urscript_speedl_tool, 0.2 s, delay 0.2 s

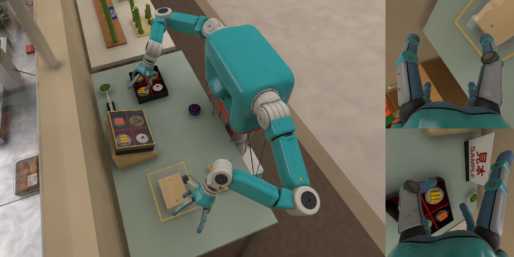R -304 961 984, -46 87 -20, -76 -27 59, 66, tips 0 -40 123, 93 0 112, 0 40 123, -89 0 115. L -34 953 312, -49 81 -33, -37 16 92, 126, tips 0 73 123, 73 0 123, 0 -73 123, -73 0 123. Base. Camera 1107, -3 81 58, 100 3 0

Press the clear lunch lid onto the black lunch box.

speedl(in_tool([0.106, -0.151, 0.026, 0.40, -0.05, 0.03]), a=5) # right
rq_move(121) # right
set_thumb([0.000, 0.000, 0.000]) # right
set_index([0.000, 0.000, 0.000]) # right
set_middle([0.000, 0.000, 0.000]) # right
set_ring([-0.006, 0.000, -0.009]) # right
speedl(in_tool([0.000, 0.000, 0.000, 0.00, 0.00, 0.00]), a=5) # left
rq_move(0) # left
set_thumb([0.000, 0.000, 0.000]) # left
set_index([0.000, 0.000, 0.000]) # left
set_middle([0.000, 0.000, 0.000]) # left
set_ring([0.000, 0.000, 0.000]) # left
set_base([0.000, 0.000, 0.00])
